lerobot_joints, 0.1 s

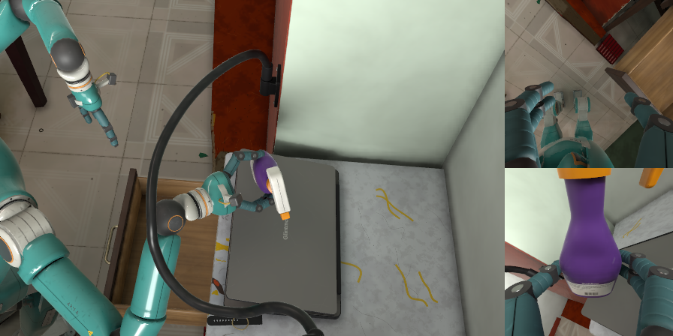R joints 24 76 60 124 -126 64 -13, 564 -493 946, 98 -12 -15, -19 -69 -70, 73, tips 0 -43 145, 12 47 147, -12 47 147. L joints 143 41 -63 110 -75 92 10, 409 -73 811, 6 -20 -98, -7 -98 20, 102, tips 0 61 146, 12 -58 147, -12 -58 147. Torso joints 165. Camera 44 -980 2032, 39 39 -83, 75 -66 4
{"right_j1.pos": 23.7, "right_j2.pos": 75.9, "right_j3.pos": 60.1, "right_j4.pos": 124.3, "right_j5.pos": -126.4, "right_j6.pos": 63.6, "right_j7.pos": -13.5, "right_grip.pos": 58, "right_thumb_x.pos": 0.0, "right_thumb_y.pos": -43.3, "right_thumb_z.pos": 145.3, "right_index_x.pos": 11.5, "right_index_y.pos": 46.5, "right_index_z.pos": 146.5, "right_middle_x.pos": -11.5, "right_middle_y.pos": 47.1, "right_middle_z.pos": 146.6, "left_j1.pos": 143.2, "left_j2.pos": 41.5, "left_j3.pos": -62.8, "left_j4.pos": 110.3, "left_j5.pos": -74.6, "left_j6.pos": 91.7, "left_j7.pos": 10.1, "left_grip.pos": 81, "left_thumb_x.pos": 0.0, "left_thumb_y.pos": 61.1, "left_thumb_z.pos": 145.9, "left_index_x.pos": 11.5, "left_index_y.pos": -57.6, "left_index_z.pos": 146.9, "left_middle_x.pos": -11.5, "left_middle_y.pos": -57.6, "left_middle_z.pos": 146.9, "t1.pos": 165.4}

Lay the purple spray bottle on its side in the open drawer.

{"right_j1.pos": 25.7, "right_j2.pos": 76.7, "right_j3.pos": 63.0, "right_j4.pos": 132.2, "right_j5.pos": -124.2, "right_j6.pos": 73.7, "right_j7.pos": 0.1, "right_grip.pos": 46, "right_thumb_x.pos": 0.0, "right_thumb_y.pos": -17.9, "right_thumb_z.pos": 140.4, "right_index_x.pos": 11.5, "right_index_y.pos": 23.7, "right_index_z.pos": 144.4, "right_middle_x.pos": -11.5, "right_middle_y.pos": 25.5, "right_middle_z.pos": 144.6, "left_j1.pos": 141.3, "left_j2.pos": 41.6, "left_j3.pos": -62.6, "left_j4.pos": 114.2, "left_j5.pos": -77.8, "left_j6.pos": 88.3, "left_j7.pos": 11.5, "left_grip.pos": 76, "left_thumb_x.pos": 0.0, "left_thumb_y.pos": 58.9, "left_thumb_z.pos": 145.9, "left_index_x.pos": 11.5, "left_index_y.pos": -53.6, "left_index_z.pos": 146.9, "left_middle_x.pos": -11.5, "left_middle_y.pos": -53.6, "left_middle_z.pos": 146.9, "t1.pos": 165.5}
